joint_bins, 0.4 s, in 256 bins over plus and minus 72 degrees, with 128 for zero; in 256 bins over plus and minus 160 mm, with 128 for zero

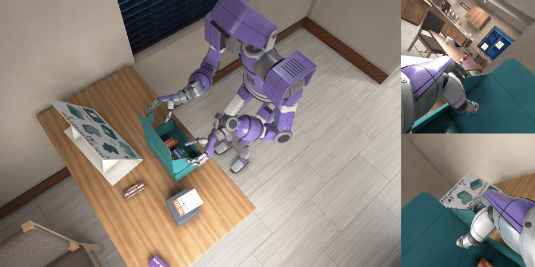R joints 22 16 -27 131 -39 -60 124, 507 -116 210, 85 46 -26, 48 -87 3, 70, tips 15 5 125, 22 92 125, 4 89 126, -12 88 122. L joints 20 16 -27 131 -39 -57 126, 500 107 206, 84 -49 -24, -51 -86 -2, 66, tips 15 -8 124, 21 -90 124, 4 -88 125, -13 -86 121. Torso joints 442. Base. Camera 769 497 1291, -30 -35 -89, -78 62 2

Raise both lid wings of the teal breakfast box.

135 143 124 131 123 130 110 255 128 121 127 128 130 128 128 135 128 128 136 128 114 145 139 117 103 186 154 171 128 128 128 128 132 129 128 130 129 128 128 128 128 128 128 128
